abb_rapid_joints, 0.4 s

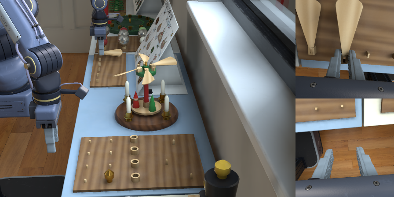R joints 63 13 8 108 -19 44 -43, 250 -528 135, 0 0 -100, -1 -100 0, 40. L joints 10 28 -20 122 -22 23 -8, 340 348 54, 0 0 -100, 0 -100 0, 12. Torso joints 505. Base. Camera 442 -1518 743, 5 90 -44, 100 -6 -1
T_ROB_R: MoveAbsJ [63.4,12.7,8.2,108.0,-18.9,44.2,-43.5], vmax, fine, tool0;
T_ROB_R: g_MoveTo 40.4;
T_ROB_L: MoveAbsJ [10.1,28.4,-20.5,122.2,-21.7,22.9,-8.2], vmax, fine, tool0;
T_ROB_L: g_MoveTo 12.0;
Set_torso [504.6];
Set_base [0.0,0.0,0.0];

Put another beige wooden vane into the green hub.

T_ROB_L: MoveAbsJ [-7.0,26.2,-19.4,120.8,-21.6,32.4,3.2], vmax, fine, tool0;
T_ROB_L: g_MoveTo 9.0;
Set_base [0.0,-0.2,0.0];
